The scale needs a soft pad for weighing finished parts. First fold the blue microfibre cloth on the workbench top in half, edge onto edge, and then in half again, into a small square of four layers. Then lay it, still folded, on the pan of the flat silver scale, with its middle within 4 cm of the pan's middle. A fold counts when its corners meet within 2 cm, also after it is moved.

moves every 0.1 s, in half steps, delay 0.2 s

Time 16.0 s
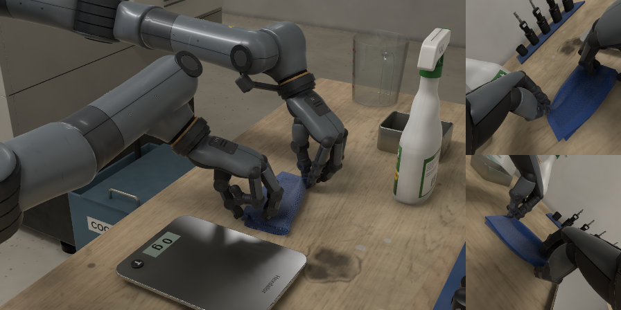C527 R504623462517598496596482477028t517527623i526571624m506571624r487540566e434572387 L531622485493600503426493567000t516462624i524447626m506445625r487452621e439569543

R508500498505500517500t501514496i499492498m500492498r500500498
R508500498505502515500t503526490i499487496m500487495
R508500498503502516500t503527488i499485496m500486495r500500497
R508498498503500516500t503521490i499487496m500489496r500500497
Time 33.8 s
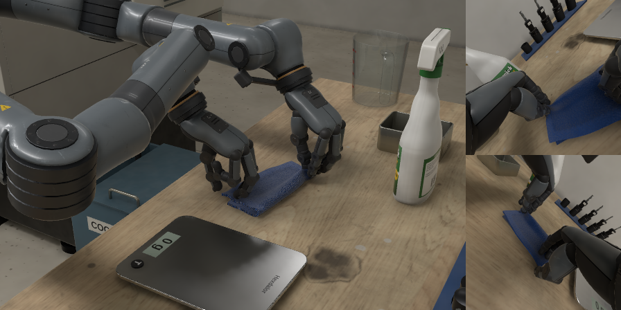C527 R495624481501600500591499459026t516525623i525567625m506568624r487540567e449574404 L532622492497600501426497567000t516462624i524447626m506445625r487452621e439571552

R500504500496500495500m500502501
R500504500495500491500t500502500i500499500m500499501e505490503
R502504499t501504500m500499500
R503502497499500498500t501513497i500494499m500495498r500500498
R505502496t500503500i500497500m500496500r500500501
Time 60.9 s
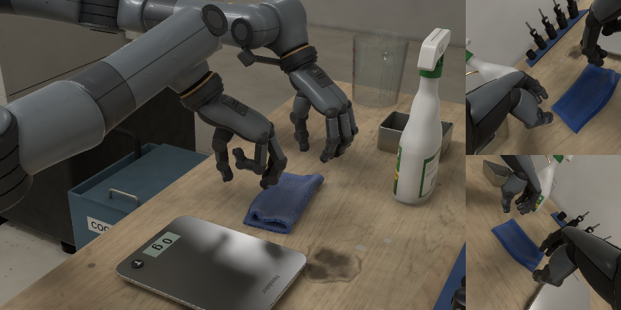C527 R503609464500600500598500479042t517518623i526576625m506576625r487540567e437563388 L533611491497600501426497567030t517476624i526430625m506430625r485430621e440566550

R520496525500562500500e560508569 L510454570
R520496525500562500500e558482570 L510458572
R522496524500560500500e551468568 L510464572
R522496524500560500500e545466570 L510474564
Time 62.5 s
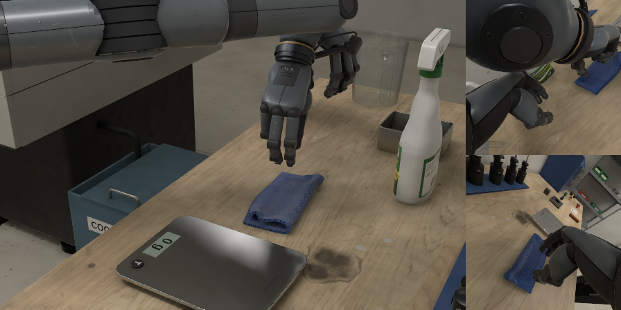C527 R521609484500600500460500408042t517518623i526576625m506576625r487540567e465547450 L538595520497600501426497567030t517477624i526430625m506430625r485430621e439559565

hold
R493514473
R488532449498498501500e501488451
R491554452e501494468 L499500498
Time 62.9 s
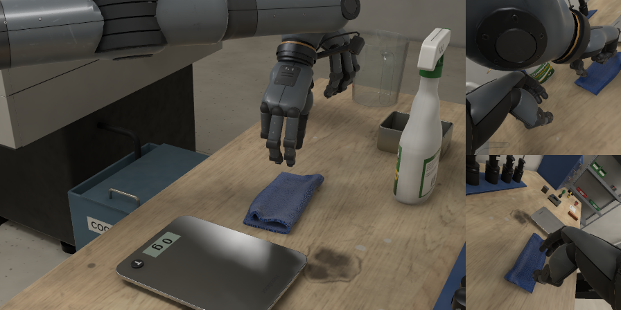C527 R520610481500600500460500409042t517518623i526576625m506576625r487540567e465547449 L538595520497600501426497567030t517477624i526430625m506430625r485430621e439559565

R493564473499498503500
R497552490
R500530500
R501516502
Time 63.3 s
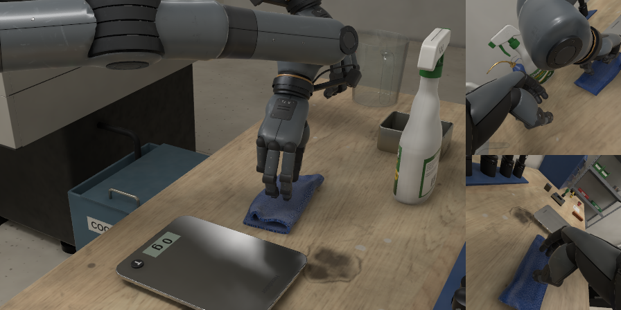C527 R519621474499600499461498408042t517518623i526576625m506576625r487540567e465547444 L538595519497600501426497567030t517477624i526430625m506430625r485430621e439559565

R500512500
R499506498
hold
hold
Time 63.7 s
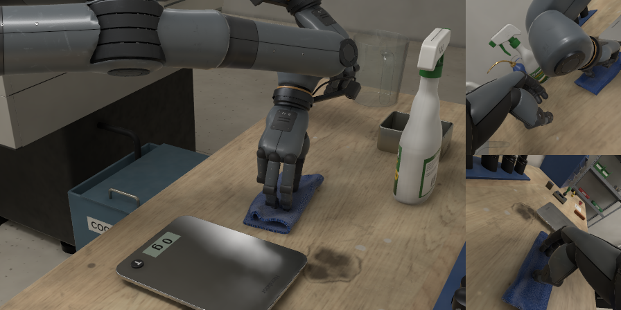C527 R519624474499600499461498408042t517518623i526576624m506576624r487540567e466550445 L538595519497600501426497567030t517477624i526430625m506430625r485430621e439559565

R500506500
R500510500
R500510500
Rt500500501
hold
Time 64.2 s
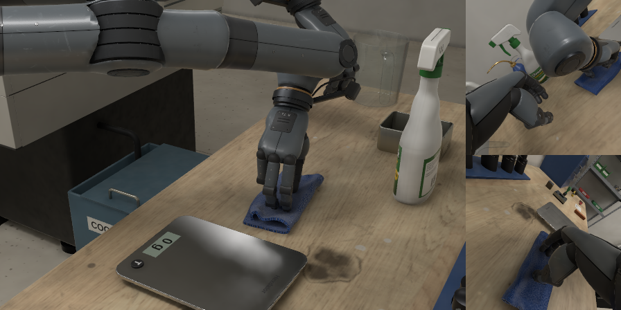C527 R519625474499600499461499408042t517518623i526576624m506576624r487540567e466550445 L538595519497600501426497567030t517477624i526430625m506430625r485430621e439559565

hold
R500506500
R500504500t500503500i500498501m500498501
R500504500t500506499i500496500m500496500
Ri500495500m500495500
Rt500505500i499494500m500495500
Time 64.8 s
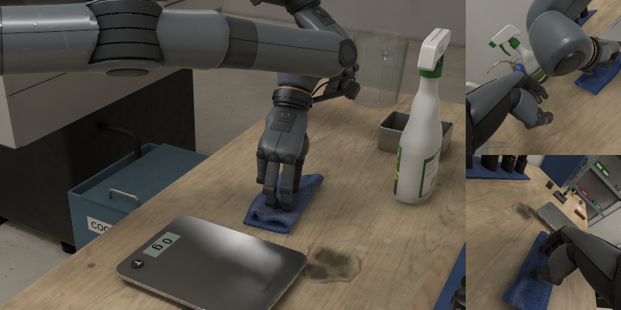C527 R519625474499600499461499408041t517518624i526576625m506576625r487540567e466550445 L538595519497600501426497567030t517477624i526430625m506430625r485430621e439559565

Rt500504500i500495500m500495500
Ri499494500m500495500
Rt500505500i499494500m500495500
Ri499494500m500495500
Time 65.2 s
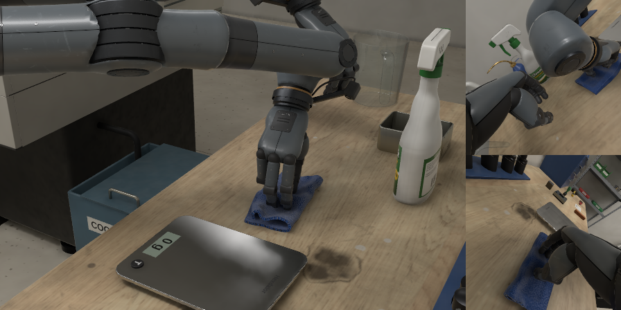C527 R519624474499600499461498408030t516523624i526570625m506570625r487540567e466550445 L538595519497600501426497567030t517477624i526430625m506430625r485430621e439559565

Rt500505500i499494500m500495500
Rt500505500i499493500m500495500
Rt500505500i499493500m500495500
Rt501506500i499493499m500495500
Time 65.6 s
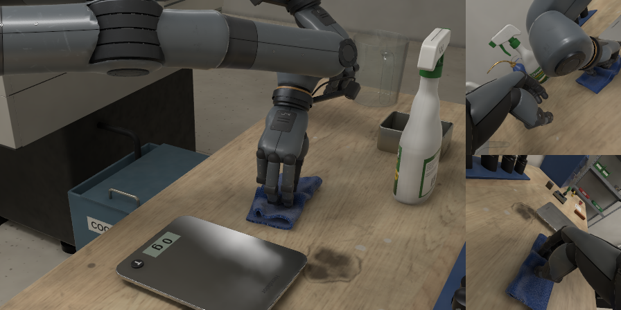C527 R519624474499600499461498408022t516526624i525564625m506565625r487540567e466550445 L538595519497600501426497567030t517477624i526430625m506430625r485430621e439559565

Rt501506500i499492499m500495500
Rt501507499i499493499m500495500
Rt500503499i499493500m500495500
Ri499493499m500494500
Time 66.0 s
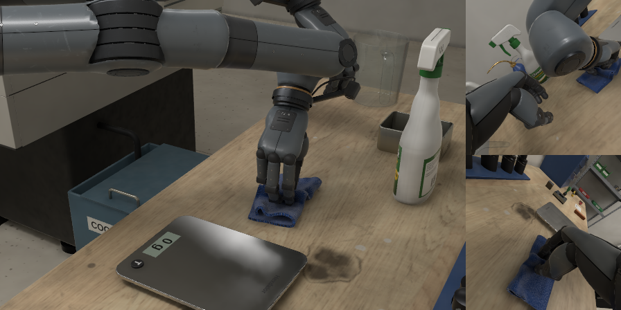C527 R519624474499600499461499408013t516529624i524557625m506559625r487540567e466550445 L538595519497600501426497567030t517477624i526430625m506430625r485430621e439559565

Ri500498499m500493499
Ri500499499m500493499
Rt502518495i499490496m500492495r500500499
Rt504533488i499483493m500486492r500500497
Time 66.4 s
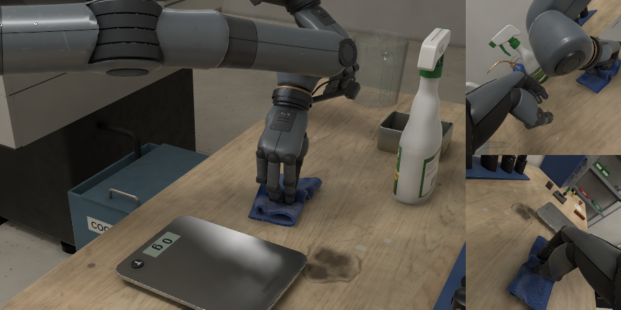C527 R519624474499600499461498408010t516528624i524553626m506556626r487540567e466550445 L538595519497600501426497567030t517477624i526430625m506430625r485430621e439559565

R501504502t506544480i498479490m500482488
R500490500505500496500t505542480m500484490r500500497
R499476498511500494500r500500497
R499462498520500491500t505541480i498478489m500484490r500500497
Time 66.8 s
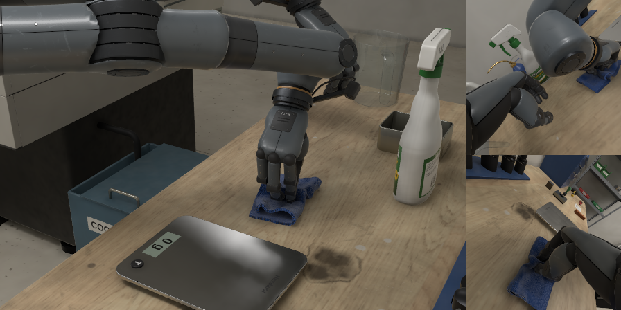C527 R519624474499600499461499408003t517530624i524550625m506550623r487540564e466550445 L538595519497600501426497567030t517477624i526430625m506430625r485430621e439559565

R501454502528500489500r500500497
R501458504527500487500t506541480r500500497
R502468508522498491500
R503474510518500492500r500501498
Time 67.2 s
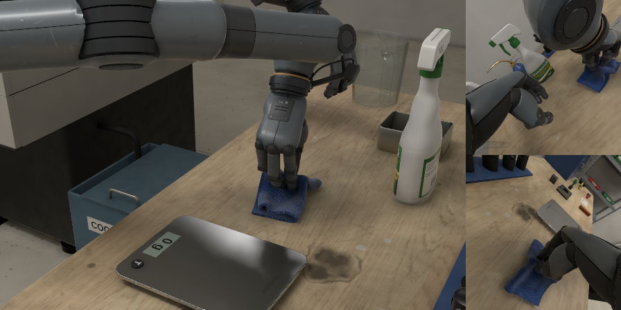C527 R519617475506599513461514409003t517531624i524550625m506550623r487540561e464544435 L538595519497600501426497567030t517477624i526430625m506430625r485430621e439559565

R505478509517500493500r500501498
R505480509517500493500
R503482510519500494500r500501499
R504484511519500494500
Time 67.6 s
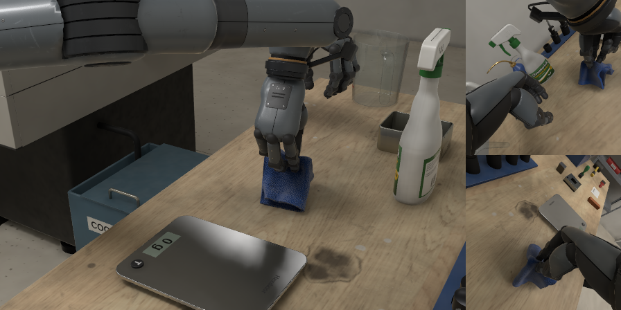C527 R520610478513595529463532413002t517531624i524550625m506550623r487541558e462541425 L538595519497600501426497567030t517477624i526430625m506430625r485430621e439559565

R506484511518500492500t506542480m500484491r500501499
R506490513524500488500
R506494511529500487500
R501498504520498491500
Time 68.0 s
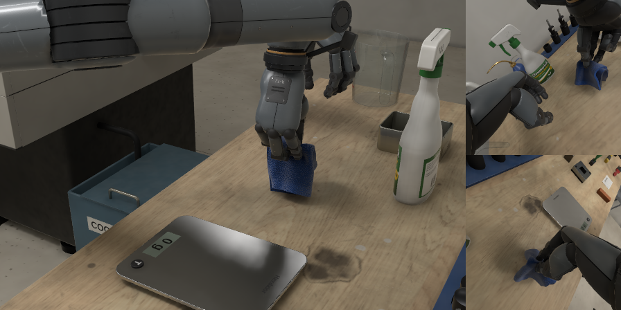C527 R521607480517590540465544417002t517531624i524550625m506549623r487542557e460540421 L538595519497600501426497567030t517477624i526430625m506430625r485430621e439559565

R500498500t506543479
R500500500502500499500
hold
hold
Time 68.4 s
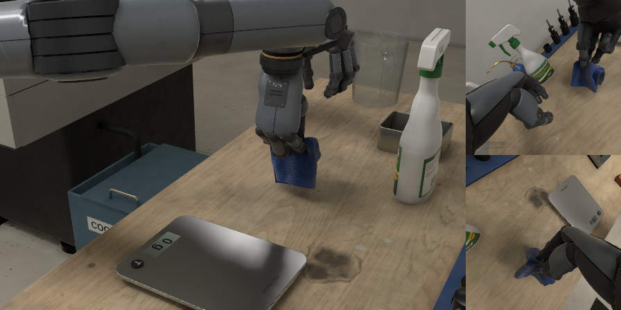C527 R522606482522582553468557424002t517531624i524550625m506549623r486542556e458541415 L538595519497600501426497567030t517477624i526430625m506430625r485430621e439559565

hold
hold
hold
R497518499
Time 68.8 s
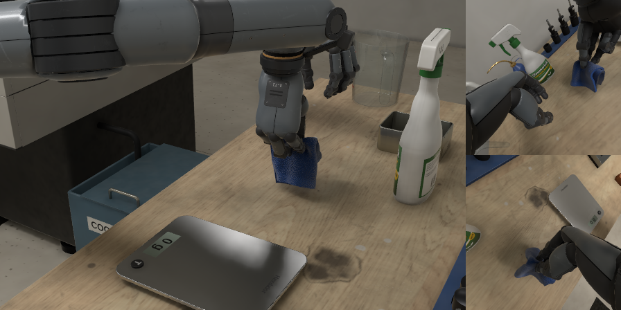C527 R522606482522582553468557425002t517531624i524550625m506549623r486542556e458541415 L538595519497600501426497567030t517477624i526430625m506430625r485430621e439559565

R496534493
R491536478
R486528462
R481520454
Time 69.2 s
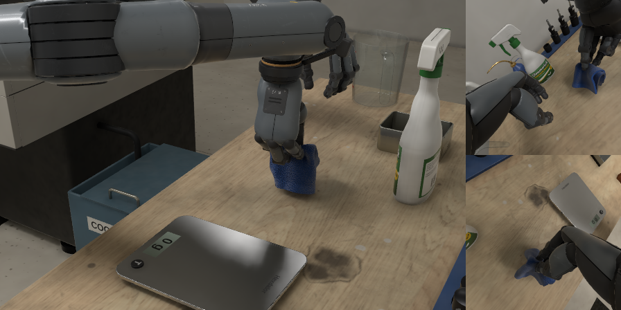C527 R522610482522582553468557425002t517531624i524550625m506549623r486542556e458543414 L538595519497600501426497567030t517477624i526430625m506430625r485430621e439559565

R479516452
R480518456
R481522460
R482524462
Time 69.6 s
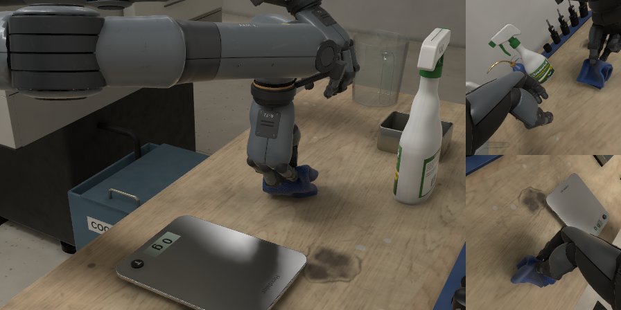C527 R518615471522582553468558425002t517531624i524550625m506549623r486542556e452543405 L538595519497600501426497567030t517477624i526430625m506430625r485430621e439559565

R484524463 L500500500
R488518468
R490512476
R494506487
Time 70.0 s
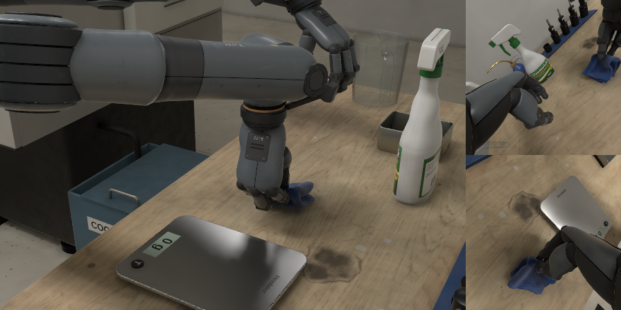C527 R514621463522582553468558425002t517531624i524550625m506549623r486542556e448544399 L538595519497600501426497567030t517477624i526430625m506430625r485430621e439559565

hold
hold
hold
R500488500
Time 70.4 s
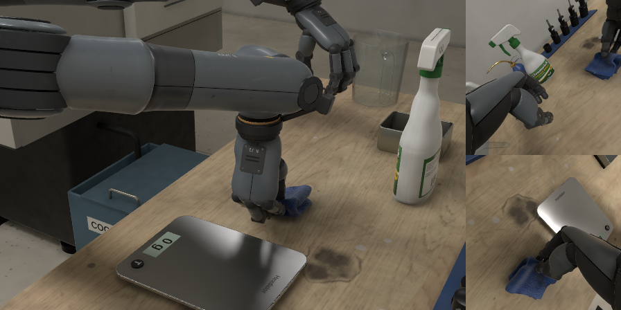C527 R513622460522582553468558425002t517531624i524550625m506549623r486542556e447544398 L538595519497600501426497567030t517477624i526430625m506430625r485430621e439559565

R501476502
R502468506
R504468511e502482508
R505468515e506484511
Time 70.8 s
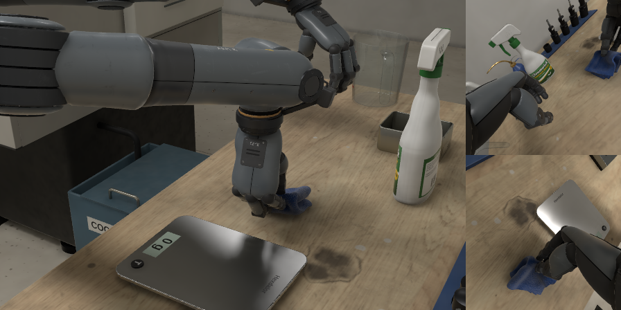C527 R513618461522582553468558425002t517531624i524550625m506549623r486542556e447543398 L538595519497600501426497567030t517477624i526430625m506430625r485430621e439559565

R505472517
R503484510
hold
R500500500
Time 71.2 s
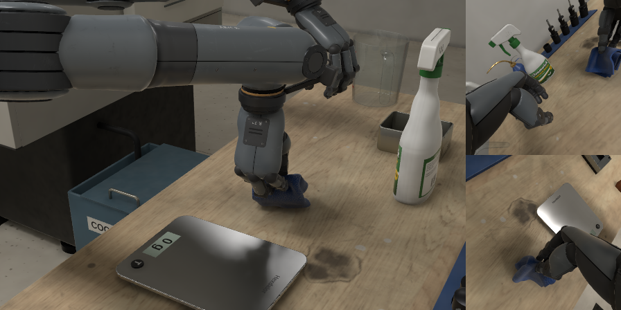C527 R514612464522582553468557425002t517531624i524550625m506549623r486542556e448541400 L538595519497600501426497567030t517477624i526430625m506430625r485430621e439559565

hold
hold
hold
R503482510498506492500
R505466522493512485500
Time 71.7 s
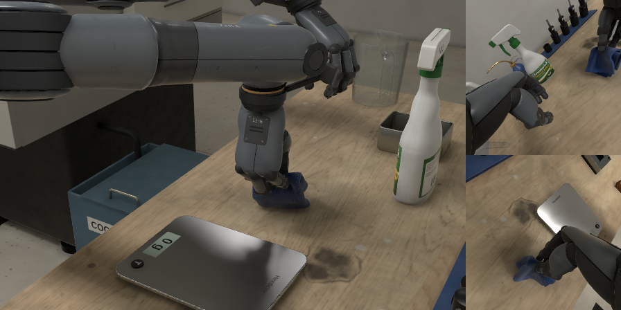C527 R514612464522582553468557425002t517531624i524550625m506549623r486542556e448540400 L538595519497600501426497567030t517477624i526430625m506430625r485430621e439559565

R511462541492514482500
R519468559491514480500
R525476572491516478500
R527486573491516480500
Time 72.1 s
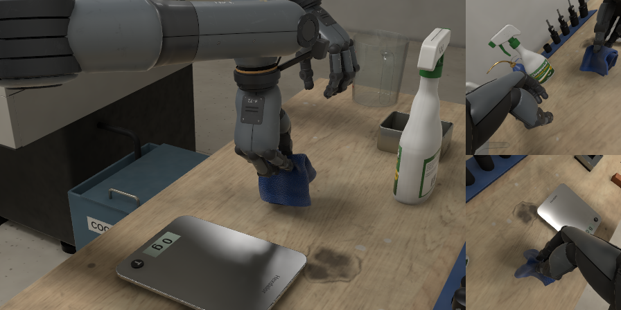C527 R517605472538581546468557425002t517531624i524550625m506549623r486542556e451537405 L538595519497600501426497567030t517477624i526430625m506430625r485430621e439559565

R525496566492514482500
R519502555493512483500
R510502531496508489500
R503500510
